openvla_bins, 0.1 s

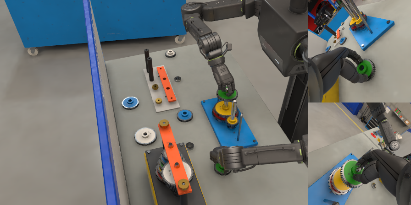R 287 -47 1293, 16 70 70, 37 61 -70, 21, tips 12 22 104, 20 56 106, 5 54 105, -9 36 47, -18 35 43. L 252 229 1209, 8 71 70, 21 67 -71, 40, tips 13 -13 104, 20 -65 105, 6 -66 105, -8 -34 56, -18 -33 50. Base. Camera 1047, -8 -71 -70

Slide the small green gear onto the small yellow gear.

128 132 131 129 135 120 18 128 128 128 128 128 128 128 128 128 128 128 128 128 128 128 128 128 128 128 128 128 127 128 128 128 128 128 128 128 128 128 128 128 128 128 128 128 128 128 128
